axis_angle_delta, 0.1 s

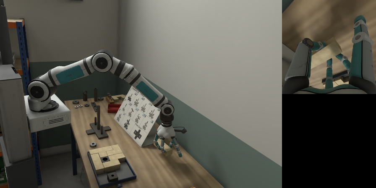R 592 -413 87, 6 -4 -100, -99 16 -7, 41, tips 0 -30 146, 96 -31 142, 16 23 146, -15 23 145, -90 -30 144. Base. Camera -177 -1129 797, 58 73 -35, 80 -60 7

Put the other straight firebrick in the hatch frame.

position: -2.2 0.1 3.0; rotation: -0.65 -0.76 -0.05 9.8; gripper: 2.7; thumb: 0.0 2.1 -1.1; index: 0.0 0.0 0.0; middle: -1.0 -1.7 -0.9; ring: 0.6 -1.7 -0.8; little: 0.2 0.2 0.1
base: 0.0 0.0 0.0
